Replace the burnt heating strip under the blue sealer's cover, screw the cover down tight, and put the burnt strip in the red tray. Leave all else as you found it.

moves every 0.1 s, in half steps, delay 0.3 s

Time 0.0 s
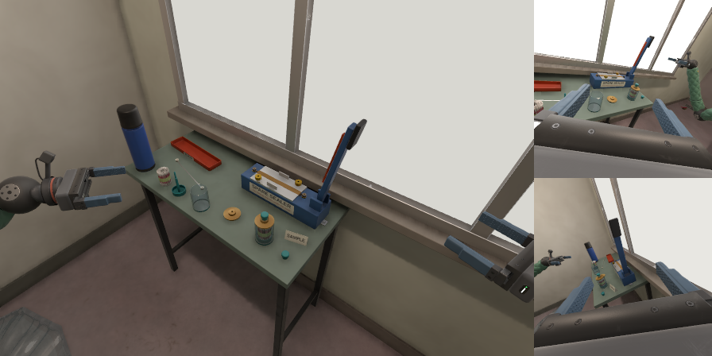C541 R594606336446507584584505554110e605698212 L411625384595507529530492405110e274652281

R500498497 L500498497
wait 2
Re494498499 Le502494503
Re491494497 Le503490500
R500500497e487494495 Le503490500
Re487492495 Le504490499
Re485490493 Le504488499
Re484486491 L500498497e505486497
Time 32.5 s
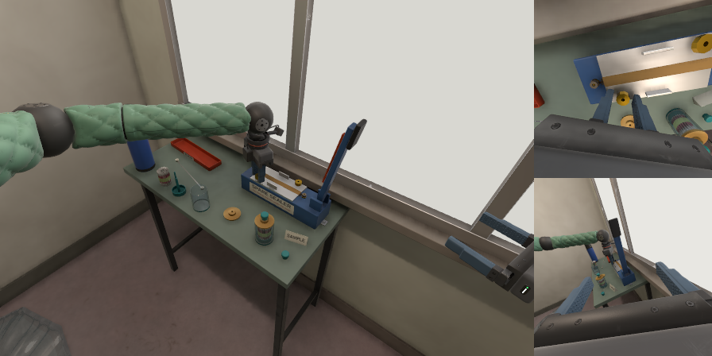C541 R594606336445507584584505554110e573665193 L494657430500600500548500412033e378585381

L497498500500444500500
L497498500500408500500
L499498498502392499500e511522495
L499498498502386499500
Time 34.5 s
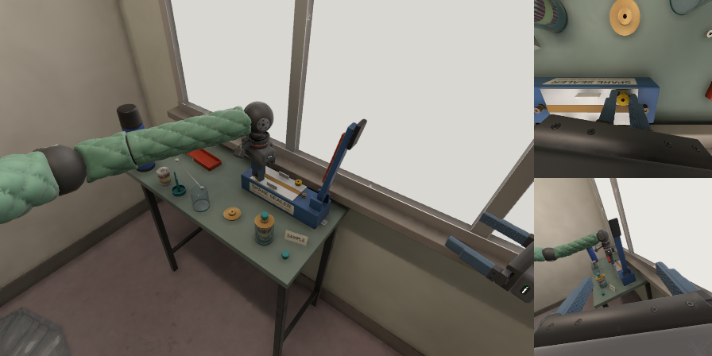C541 R594606336445507584584505554110e573665193 L494657429500600500430500571021e381606373

L500496500500380500500e526534482
L500494500502380499500
L500494500502382499500
L498494501499384498500
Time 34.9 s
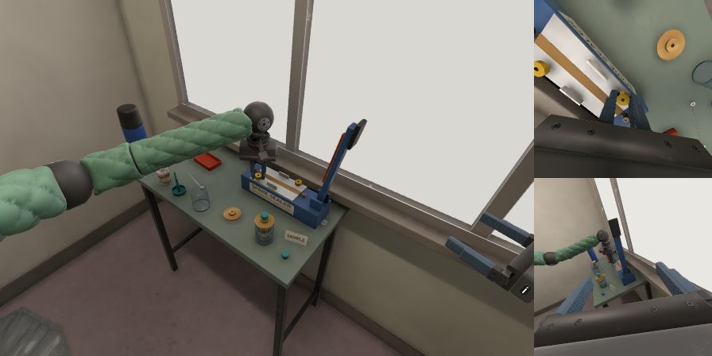C541 R594606336445507584584505554110e573665193 L494657429500600500400500493021e384614369

L498494501499384498500e533538477
L497492500502384499500
L497492500500380500500
L499492498500382500500e544536472
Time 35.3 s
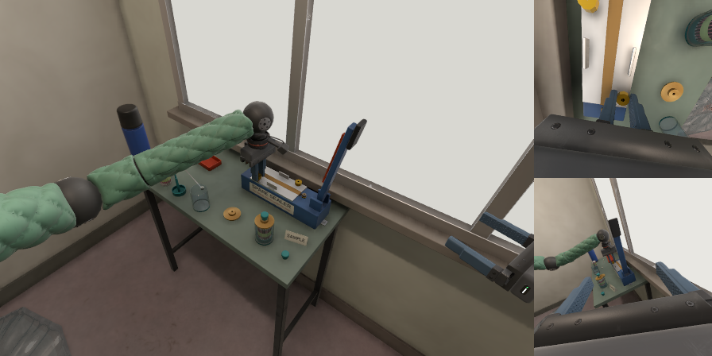C541 R594606336445507584584505554110e573665193 L494657429500600500434500425021e388623364

L499492498500396500500e537530477
L499492498500440500500
hold
L497492500500498500500
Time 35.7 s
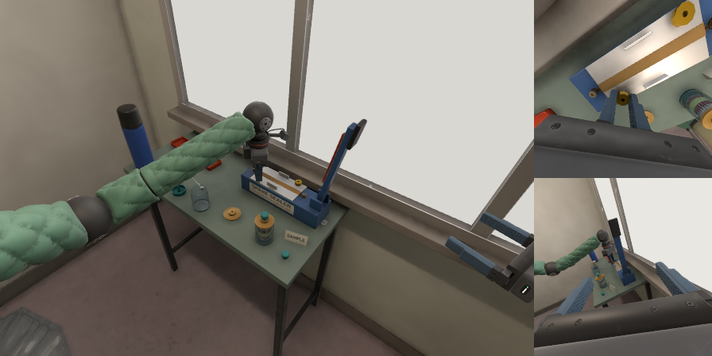C541 R594606336445507584584505554110e573665193 L495657430500600500514500401021e394631358

hold
L497492500500502500512
L497492500500506500500
L497494500502522499500
L499496498502560499500
